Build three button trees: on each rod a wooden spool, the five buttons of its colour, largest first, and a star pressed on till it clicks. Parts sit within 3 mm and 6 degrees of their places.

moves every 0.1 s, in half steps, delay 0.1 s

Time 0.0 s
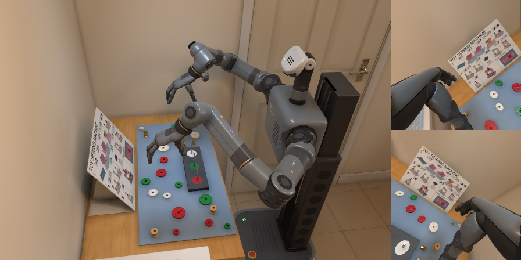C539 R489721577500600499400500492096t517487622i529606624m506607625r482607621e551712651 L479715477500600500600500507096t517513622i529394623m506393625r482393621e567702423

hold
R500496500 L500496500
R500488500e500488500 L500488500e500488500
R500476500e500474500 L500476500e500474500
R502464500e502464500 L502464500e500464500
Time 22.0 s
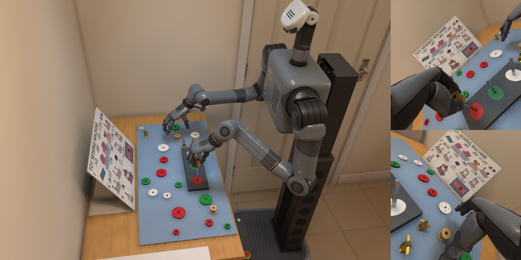C539 R482777592495600498408494460096t517487622i529606623m506607625r482607621e592738626 L508760515494600500600506501014t516470624i525440625m506441624r487447621e608744472

Lt503491498
Rt500502501i500498501m500497500r500497500
Rt500508502i499492501m500492500r501492500 L502508500
R500502500t500511501i499489501m500488500r501488500 L502516500
Rt500510501i499488500m500488500r501488500 L500516500
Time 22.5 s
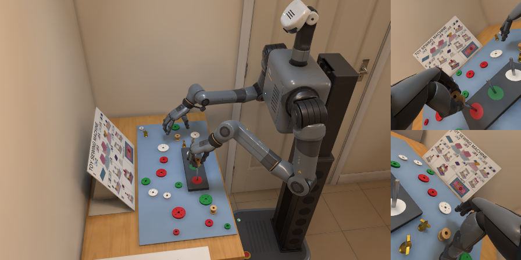C539 R482777592495600498408494460096t517490623i529602625m506603625r482603621e592738626 L508760515494600500600506501014t517470624i525439625m506441624r487447621e608744472

R502502500t500512500i499489500m500488500r501488500 L500512500
R500504500t500512500i499488500m500488500r501488500 L500512500
Rt500511500i499488500m500488500r501488500 L500514500
R500502500t500511500i499488500m500488500r501488500 L500522500
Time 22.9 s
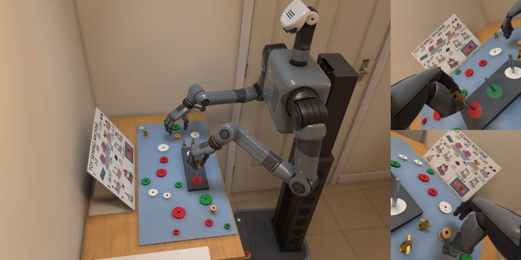C539 R482777592495600498408494460065t517505624i527587625m506588625r484587621e593738626 L508764515494600500600506501014t517470624i525439625m506441624r487447621e609743472

Rt500510500i499494500m500489500r501494500 L500534500
R502502500t500509500i500495500m500495500r500495500 L500548500
R500504500t500499500i500498500m500499500r500496500 L502558500
Rt500503499i499494499m500498499 L502560500
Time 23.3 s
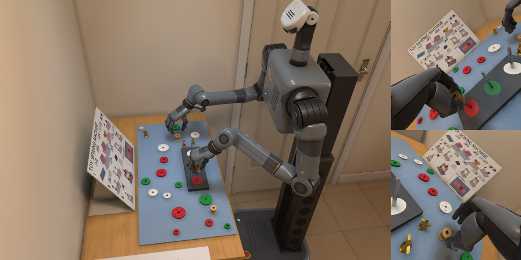C539 R482778592494600498408494460041t517518624i526576625m506574625r485576621e593738625 L508771515494600500600506501013t517470624i525439625m506441624r487447621e611743471

R500502500t500502500i500498500m500498500 L500556500
Rt500504500i500499500m500499500 L500542500
R502502500t500501500i500501500 L502526500t500493499i499506499m500501500
R500502500 L502512500t500498500i500502500
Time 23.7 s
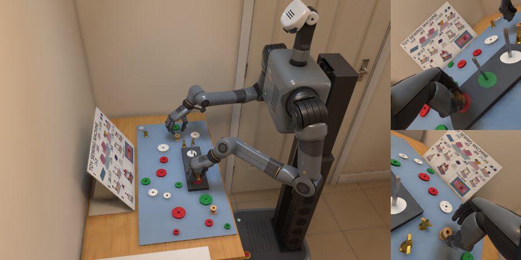C539 R482778592495600498408494460036t517520624i526572625m506573624r485573621e593738625 L508783515494600500600506501013t517470624i525439625m506441624r487447621e613743471

R500504500 L500504500t500501500i500500499m500499500r500499500
Lt501501499i500499499r500498500
R500502500 Lt501502500i500498500m500498500r500497500
R500502500 L500498500t500502500i500498500m500497500r500497500
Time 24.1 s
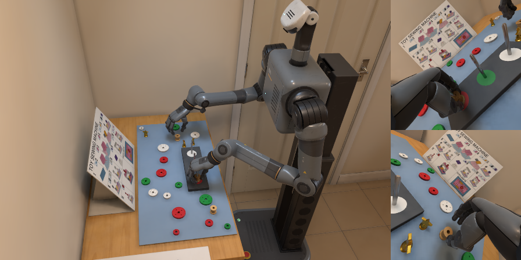C539 R482779592495600498408494460036t517520623i526573624m506573624r485573621e593738625 L508784515494600500600506501016t517471624i525438625m506440624r487446621e613743471

R500502500 Lt500505500i501494500m500493500r499493500
R500502500 L500496500t500508500i501490500m500490500r499490499
R500504500 L500494500t500499500i500498500m500498500r499491500
L500484500t500502500i500497499m500495500r499490500
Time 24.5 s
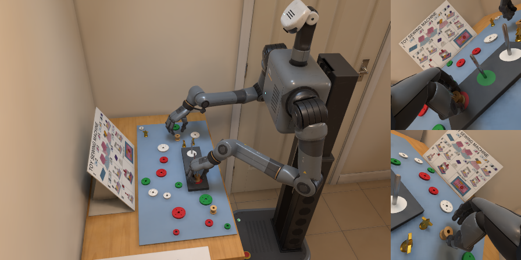C539 R482780592495600498408494460036t517520623i526573624m506573624r485573621e593738625 L509784515494600500600506501028t517476624i525431625m506433624r486439621e613743471

R500504500 L500470500t499502500i500497499m500496500r499491500
R500514500 L500448500
R502528500 L500432498i500498500e486502497
R502534500 L502436494t500501500
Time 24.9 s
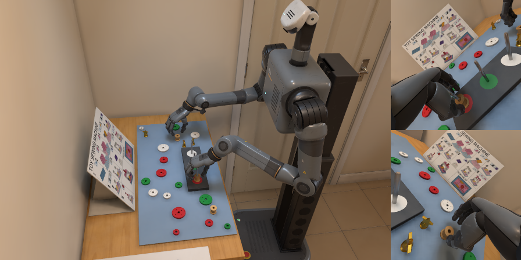C539 R482781592495600498408494460036t517520623i526573624m506573624r485573621e593739625 L509777515494600500600506501034t517478624i526427624m506428624r485428621e613743471

R500536500t500502500i500498500m500497500r500497500 L507450487500504498500
R500526500t500505500i500496500m500495500r500495500 L515476461500510498500
R500514500r500495500 L525498434500518500500
Rt500504500i500496500m500495500r500495500 L532516418500522500500
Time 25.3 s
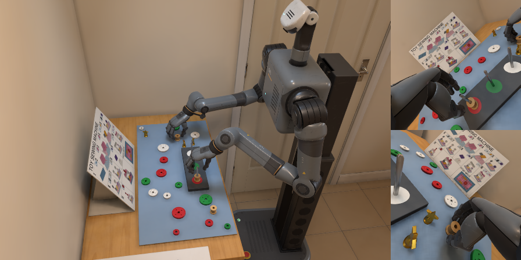C539 R482789592495600498408494460032t517522623i526571624m506571624r485570621e593739624 L510767511494600500600506498036t517479624i526427624m506427624r485427621e613742468

Rt499504500i500496500m500495500r500495500 L537524411500524500500
Ri500496500m500495500r500495500 L537528409500526500500
Rt500504500i500496500m500495500r500494500 L537528411500526500500
R500500500t500504500i500496500m500495500r500494500 L535530414500524500500
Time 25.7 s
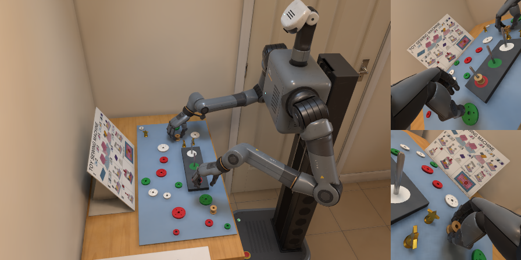C539 R482789592494600498408494460021t517527623i525566624m506564624r486564621e593739624 L518771492494600501598506479036t517479624i526427624m506427624r485427621e626732450

Rt500504500i500496500m500495500r501494500 L530534422500520500500
Rt500502500i500498500m500495500r501494500 L520536445500512500500
Rt500499500i500501500m500497500r501494500 L512532473500506500500
R500494502t501505499i500498499m500500499r500499500 L505522490
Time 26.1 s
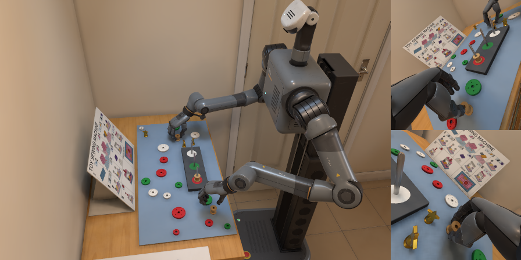C539 R482789592494600498408494460015t516529624i525563625m506559625r487557621e593739624 L524778476494600502593506464036t517479624i526427624m506427624r485427621e632718436

R500484500t501507498i500497499m500500499 L500510498
R502468496t500505499i500498500 L500504500
R507454487t500505499i500497500
R521442465i500496499m500498499 L500500500
